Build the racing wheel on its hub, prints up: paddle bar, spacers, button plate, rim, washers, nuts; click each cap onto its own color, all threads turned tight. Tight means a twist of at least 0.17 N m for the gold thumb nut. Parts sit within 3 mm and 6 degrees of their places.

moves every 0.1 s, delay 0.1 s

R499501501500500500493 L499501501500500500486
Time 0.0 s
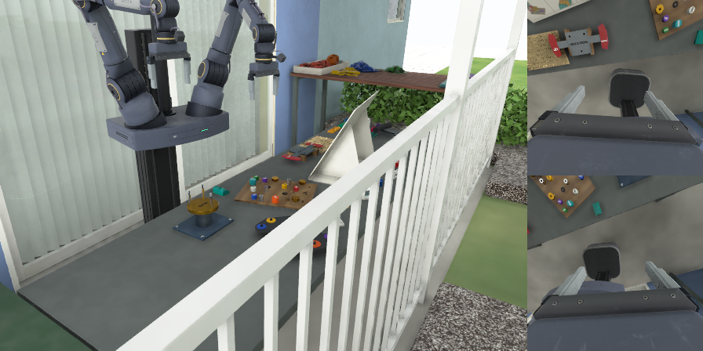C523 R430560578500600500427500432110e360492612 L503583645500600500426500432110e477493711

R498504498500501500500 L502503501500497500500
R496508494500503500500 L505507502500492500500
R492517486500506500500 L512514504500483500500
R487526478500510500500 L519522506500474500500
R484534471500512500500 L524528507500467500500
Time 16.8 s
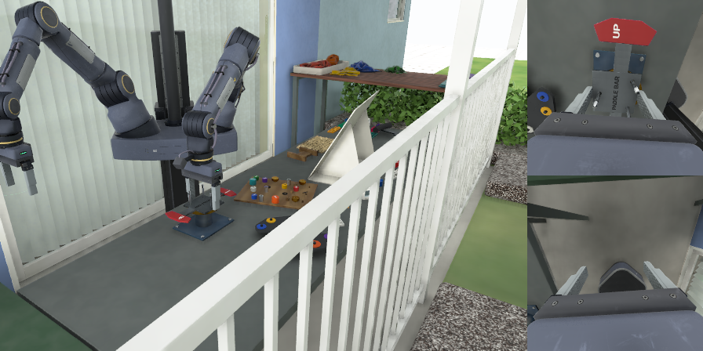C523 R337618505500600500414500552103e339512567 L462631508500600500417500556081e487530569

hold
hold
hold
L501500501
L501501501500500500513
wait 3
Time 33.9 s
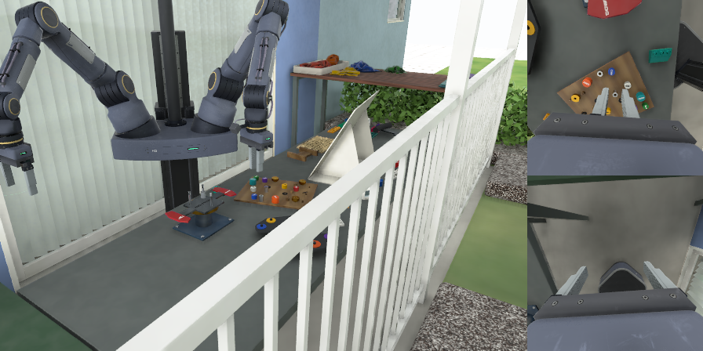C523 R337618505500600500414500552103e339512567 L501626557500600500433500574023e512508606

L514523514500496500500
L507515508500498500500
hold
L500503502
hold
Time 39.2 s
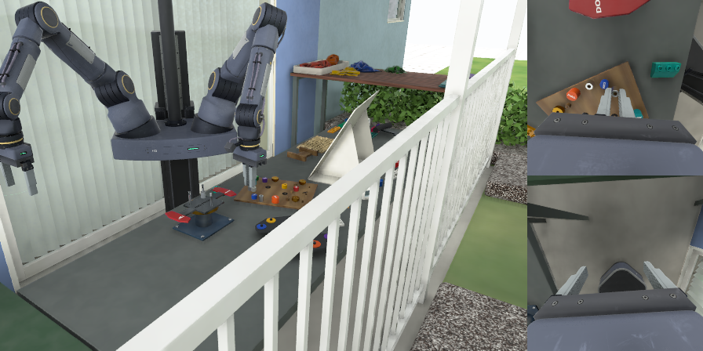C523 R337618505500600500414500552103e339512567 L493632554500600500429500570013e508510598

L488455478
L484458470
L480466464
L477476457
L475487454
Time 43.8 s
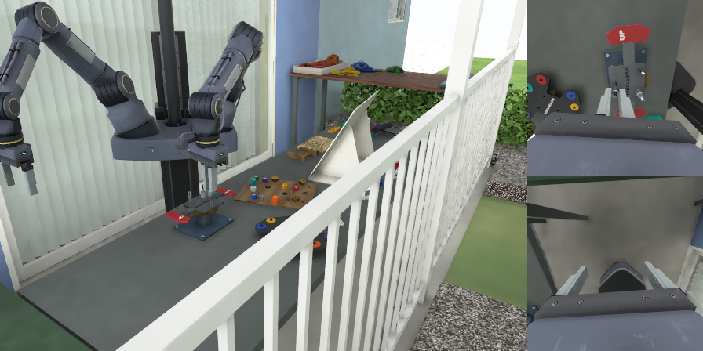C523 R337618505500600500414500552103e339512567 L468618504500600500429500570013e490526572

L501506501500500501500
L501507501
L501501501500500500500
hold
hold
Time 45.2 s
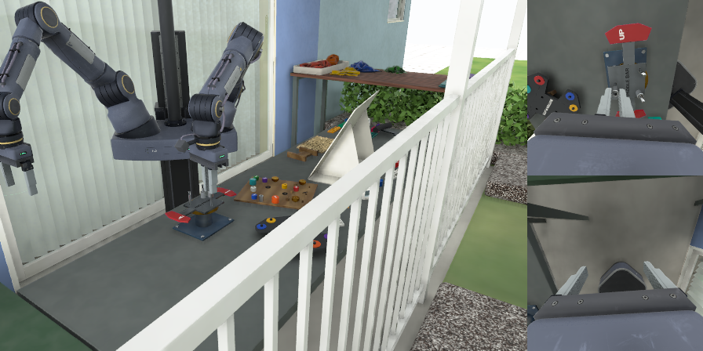C523 R337618505500600500414500552103e339512567 L468619505500600500429500570013e490527571

L500506501
L500506501
L500507501
L501507501
L501507501
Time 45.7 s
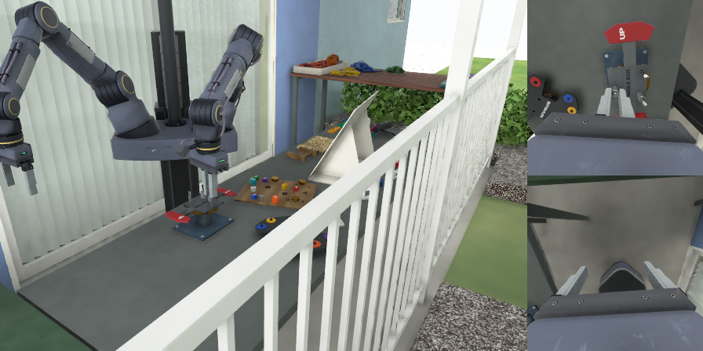C523 R337618505500600500414500552103e339512567 L468623504500600500429500570013e490529570

L501506501
L500506501
L500506501
L500507501
L501507501
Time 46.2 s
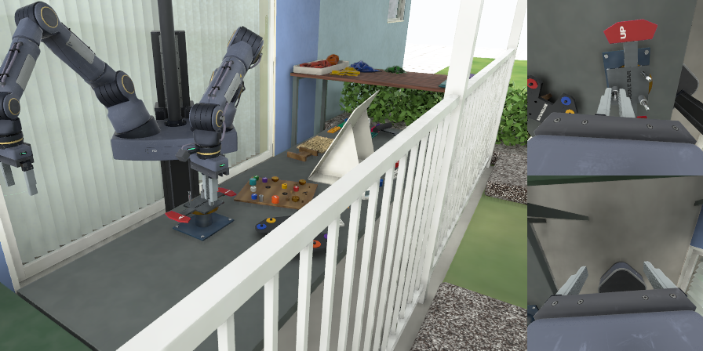C523 R337618505500600500414500552103e339512567 L468626504500600500429500570013e490530570

L501506501
L501507501
L501501501
hold
hold
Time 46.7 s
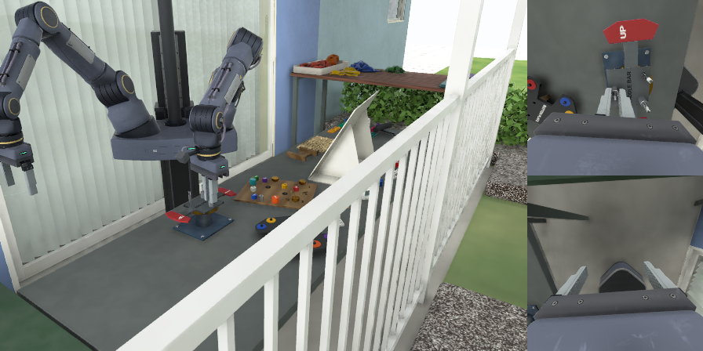C523 R337618505500600500414500552103e339512567 L468626504500600500429500570013e490530570

hold
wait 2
R500493501 L500501502500500500510
R500486501 L500500502
R501482501 L500494501
R501484501 L501486501
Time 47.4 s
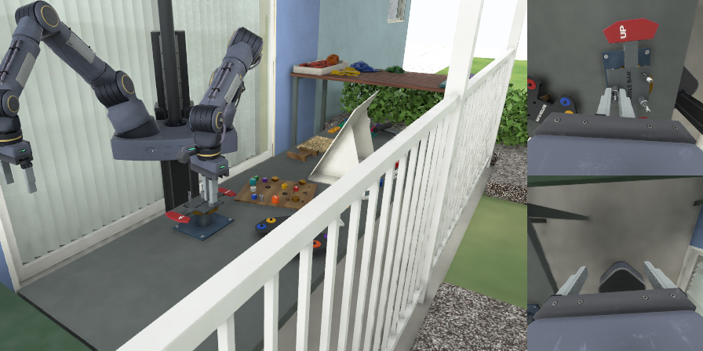C523 R337615505500600500414500552103e339510569 L468626505500600500429500570013e490530570

R501490501 L501474501
L503467503500502500500
L508470509500506500500
L514479516500511500500
L521491523500515500500
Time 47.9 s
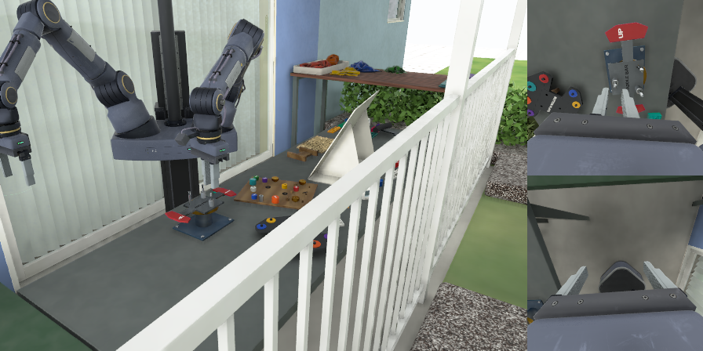C523 R337611505500600500414500552103e339509570 L470612507500600500433500574023e492522576

L524498528500518500500
L526502530500520501500
L526503531500521501500
L526503530500520500500
R500500501 L526503530500520500500
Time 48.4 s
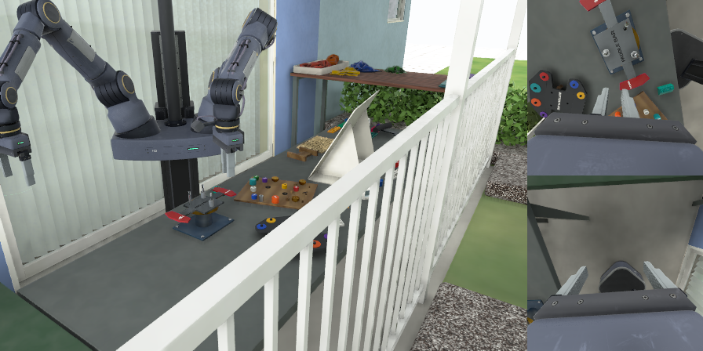C523 R337611505500600500414500552103e339509570 L482612520499600500461500592023e503515588

L526503530500520500500
L526504530500520500500
L526507530500520500500
L524512528500519500500
L521525524500517500500
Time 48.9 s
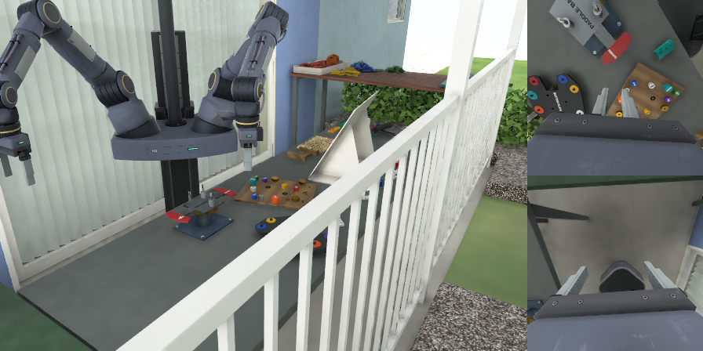C523 R337611505500600500414500552103e339509570 L495614535499600500495500600023e512512599

L517537521500514500500
L514543517500511500500
L510541513500508500500
L506530508
L503518504500501499500
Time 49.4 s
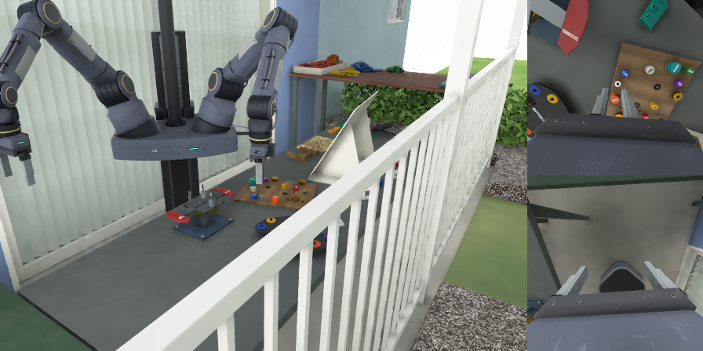C523 R337611505500600500414500552103e339509570 L502632544499600500516500599023e518519597

hold
L500503501
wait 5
L499501501
hold
hold
hold
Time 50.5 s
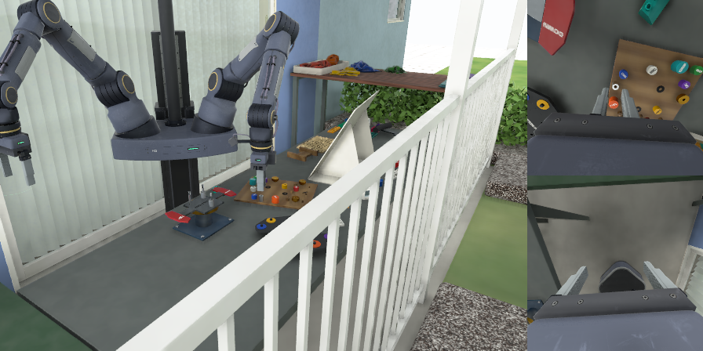C523 R337611505500600500414500552103e339509570 L502635544500600500516500599023e517520596

L500506501
L499512501
L499520501
L499522501
L500518501
L500511501
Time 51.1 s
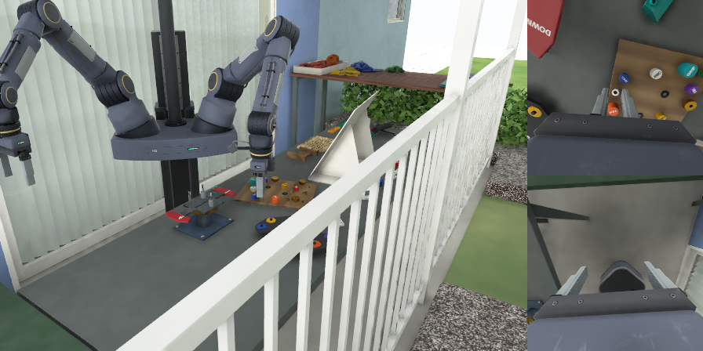C523 R337611505500600500414500552103e339509570 L502642545500600501516499599023e518524591

hold
hold
hold
L500501500499500501477
hold
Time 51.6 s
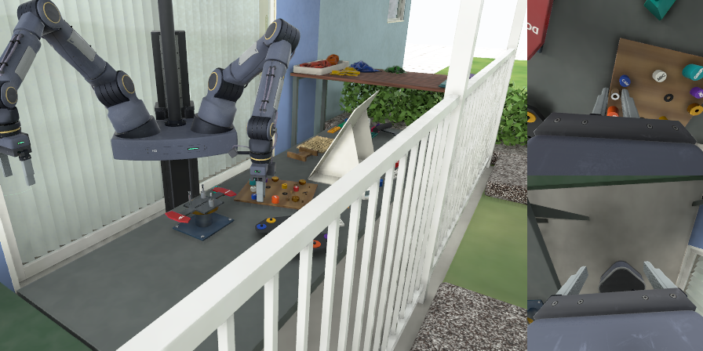C523 R337611505500600500414500552103e339509570 L502644545499600500516500599023e518525591

L500501501500500500500
hold
hold
hold
L500497501
L500492501
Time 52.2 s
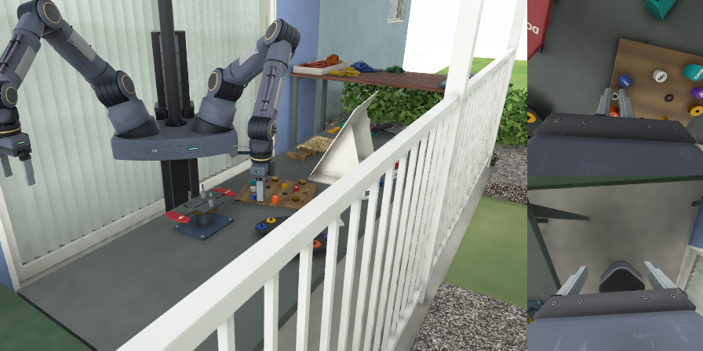C523 R337611505500600500414500552103e339509570 L502644545500600500516500599013e518525591

L500481500
L499469500
L496459498e498479521
L491453496
L486452491
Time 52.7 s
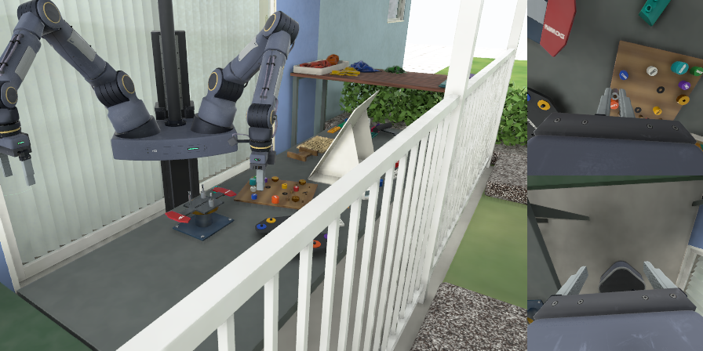C523 R337611505500600500414500552103e339509570 L500627543500600500516500599013e517516599

L479456486
L472466481
L465478476
L459488471
L455495468
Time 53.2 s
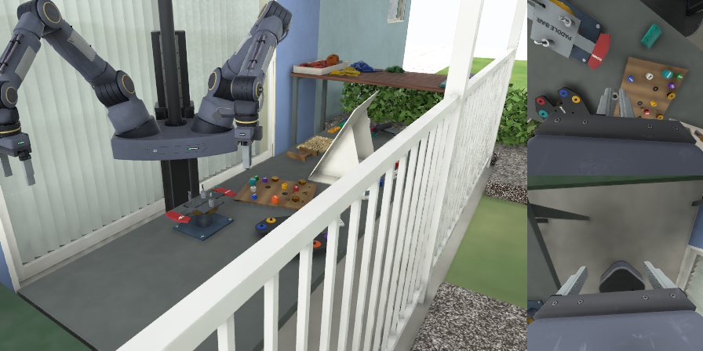C523 R337611505500600500414500552103e339509570 L487611534500600500516500599013e509513595

L454498468
L453499467
L454500468499501500500
L454500468
L457501470
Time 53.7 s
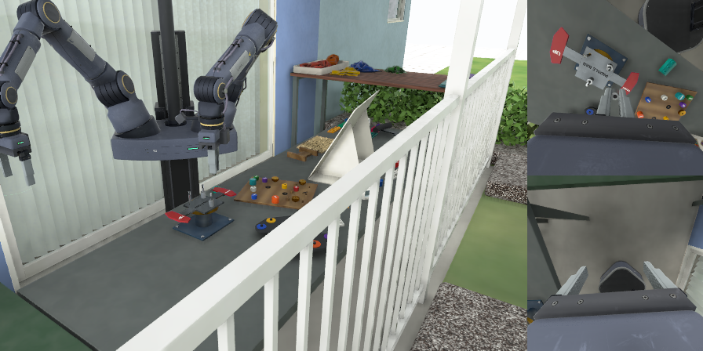C523 R337611505500600500414500552103e339509570 L464610517500600500517500599013e496520578

L464504475
L475507482
L487507491
L496505497
L499503500
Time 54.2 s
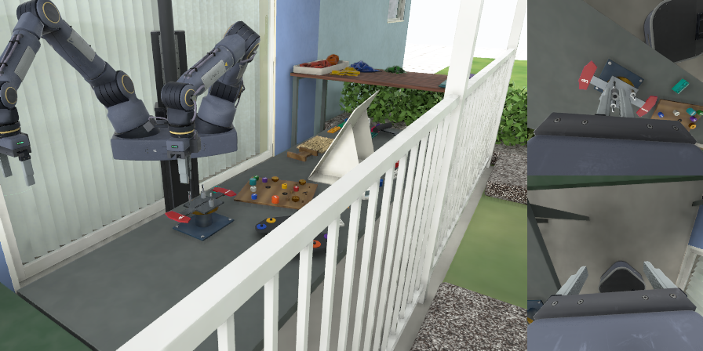C523 R337611505500600500414500552103e339509570 L450612507500600500517500599013e487526571

L500502501
hold
R501500501
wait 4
L501500502
hold
hold
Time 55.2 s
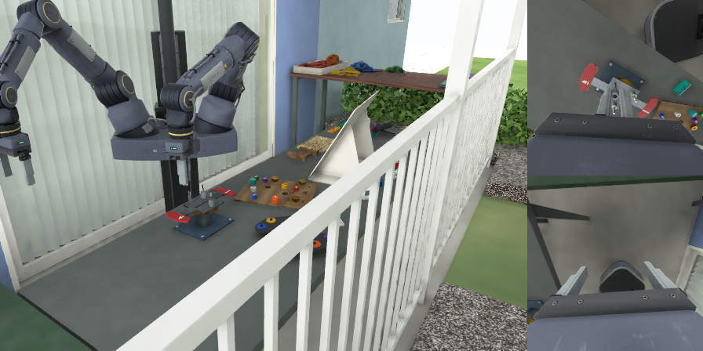C523 R337611505500600500414500552103e339509570 L450613507500600500517500599013e487526571

L501501501
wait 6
L502503501
L505505501
L506508500
L506509500
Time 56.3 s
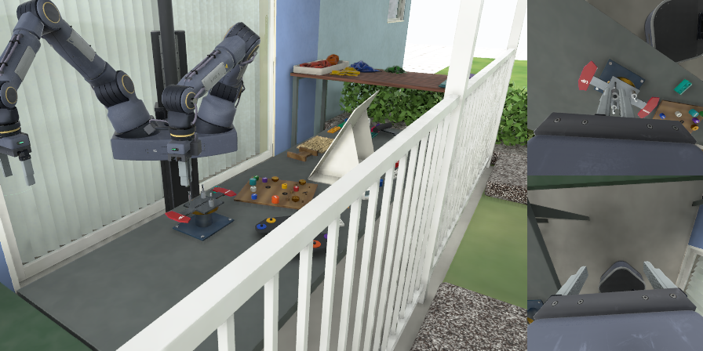C523 R337611505500600500414500552103e339509570 L452615506500600500517500599013e487527570

L504510500
L502509501
L501507501
L501504502
L501502501
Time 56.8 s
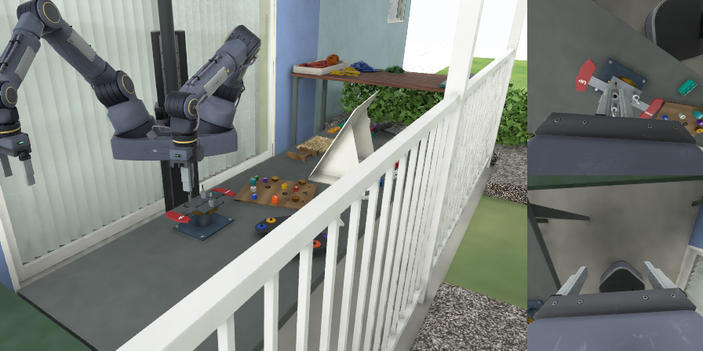C523 R337611505500600500414500552103e339509570 L453618506500600500517500599013e488529570

hold
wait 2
L500502501
L500504502
L500505502
L501506501
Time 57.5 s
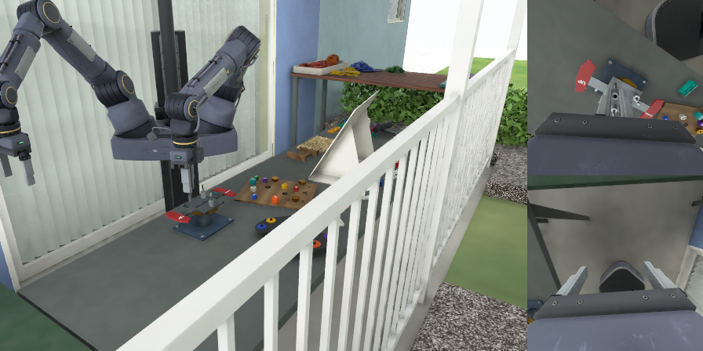C523 R337611505500600500414500552103e339509570 L452619507500600500517500599013e488529569

L501506501
L501506501
L500505501
L501506501
L501506501
